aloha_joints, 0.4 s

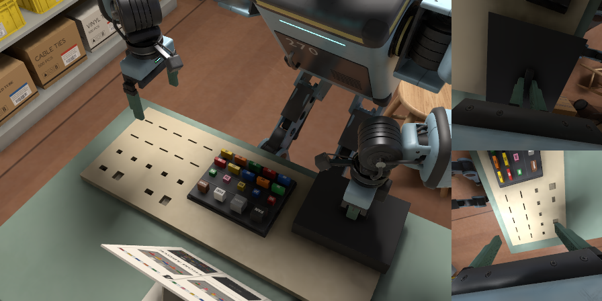R joints 145 37 -93 98 108 -97 -35, 518 -175 211, 0 0 -100, 99 11 0, 110. L joints 134 62 -99 125 94 -87 -19, 428 272 74, -1 -1 -100, -99 -15 1, 13. Torso joints 298. Camera 941 368 819, -49 -42 -76, -61 79 -3
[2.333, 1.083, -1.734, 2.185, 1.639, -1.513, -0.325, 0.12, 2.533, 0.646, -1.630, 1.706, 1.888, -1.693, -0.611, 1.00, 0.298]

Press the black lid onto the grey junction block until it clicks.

[2.414, 1.059, -1.673, 2.158, 1.756, -1.600, -0.323, 0.00, 2.534, 0.646, -1.629, 1.705, 1.888, -1.694, -0.612, 1.00, 0.297]
